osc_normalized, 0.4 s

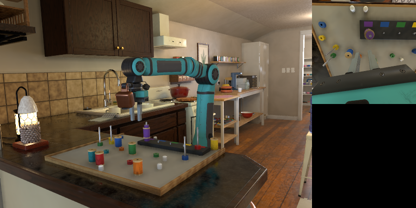R 514 140 143, 0 1 -100, -60 80 1, 24. Camera 1010 1173 337, -50 -86 -12, -86 51 -4

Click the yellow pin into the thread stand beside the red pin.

[0.306, -0.471, -0.035, 0.013, 0.001, 0.113, 0.57]
